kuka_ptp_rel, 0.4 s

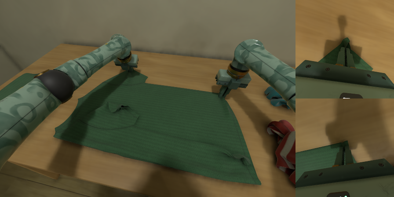R joints 89 21 -69 49 106 -112 62, 672 -235 814, 0 0 -100, -1 -100 0, 5. L joints 85 19 -63 46 72 -79 51, 771 238 817, 47 3 -88, 6 -100 -1, 3. Torso joints 214. Base. Head 12 48. Camera 198 16 1245, 66 14 -74, 21 -98 0

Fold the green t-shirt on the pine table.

R: PTP_REL {A1 -0.15, A2 0.43, A3 0.11, A4 0.66, A5 0.17, A6 0.05, A7 0.18}
R: GRIP(0.0)
L: PTP_REL {A1 -0.01, A2 0.04, A3 -0.01, A4 0.11, A5 0.00, A6 -0.05, A7 0.08}
L: GRIP(5.4)
